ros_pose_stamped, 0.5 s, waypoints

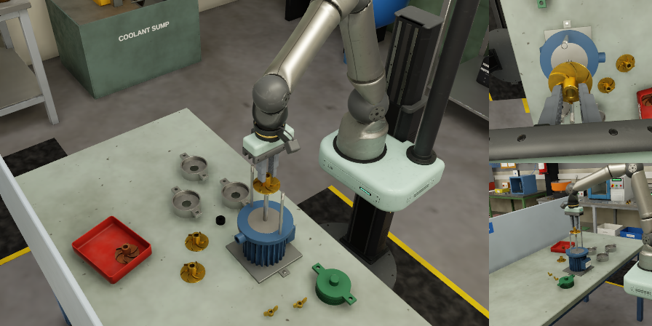R 498 66 292, 0 0 -100, 100 -6 0, 20. Base. Camera 1121 710 1117, -49 -57 -66, -76 65 1
pose: {position: {x: 0.4977, y: 0.0661, z: 0.2915}, orientation: {x: 0.729, y: 0.684, z: 0.001, w: 0.001}}
gripper: {position: 0.0205}
base: {forward: 0.0000, left: 0.0000, turn_left: 0.000}

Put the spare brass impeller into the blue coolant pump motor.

pose: {position: {x: 0.4953, y: 0.0655, z: 0.2850}, orientation: {x: 0.729, y: 0.684, z: 0.001, w: 0.001}}
gripper: {position: 0.0000}
base: {forward: -0.0001, left: -0.0001, turn_left: 0.000}
